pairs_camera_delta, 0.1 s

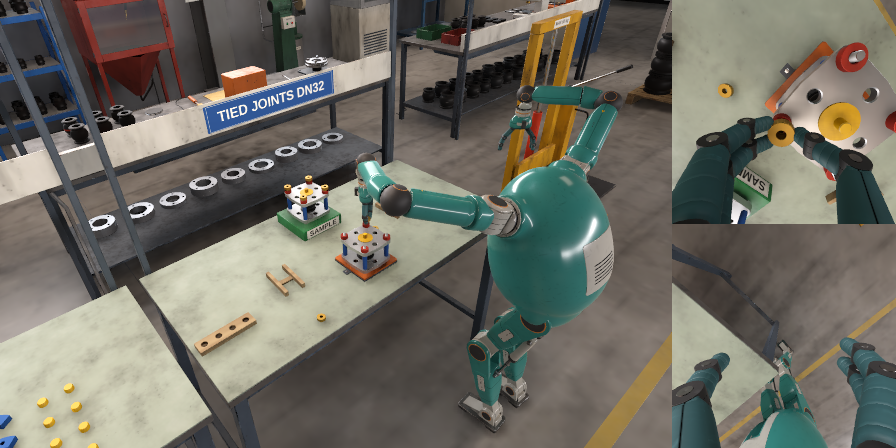R 793 -340 1984, 5 82 57, 100 -3 -6, 121, tips 0 -70 145, 12 68 146, -12 68 147. L 115 -22 1709, 5 82 58, -16 58 -80, 19, tips 0 17 144, 12 -19 146, -12 -18 146. Base. Camera 1111, -5 -82 -57

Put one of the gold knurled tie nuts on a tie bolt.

R: grip=-1 thumb thumb_x=+0 thumb_y=+0 thumb_z=+0 index index_x=+0 index_y=-1 index_z=+0 middle middle_x=+0 middle_y=+0 middle_z=+0 | L: position x=+0 y=+2 z=+1 grip=-15 thumb thumb_x=+0 thumb_y=-21 thumb_z=-10 index index_x=+0 index_y=+19 index_z=-8 middle middle_x=+0 middle_y=+18 middle_z=-7 | base forward=+0 left=+0 turn_left=+0.0
